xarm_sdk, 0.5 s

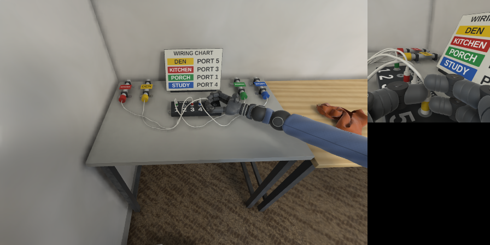R 821 -86 67, 42 91 -7, 91 -42 4, 0, tips 0 -13 159, 15 3 159, -15 11 160. Camera 132 -2 621, 68 4 -73, 6 -100 0
arm.set_servo_cartesian([821.0, -85.9, 67.4, 148.9, -85.5, 96.5])
arm.set_gripper_position(0)
arm.move_thumb(0.0, -12.8, 158.5)
arm.move_index(15.2, 3.4, 159.4)
arm.move_middle(-15.2, 11.0, 160.3)

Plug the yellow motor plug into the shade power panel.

arm.set_servo_cartesian([821.3, -85.8, 63.5, 152.5, -85.4, 92.9])
arm.set_gripper_position(33)
arm.move_thumb(0.0, -18.3, 158.1)
arm.move_index(15.2, 15.5, 159.4)
arm.move_middle(-15.2, 16.7, 159.2)
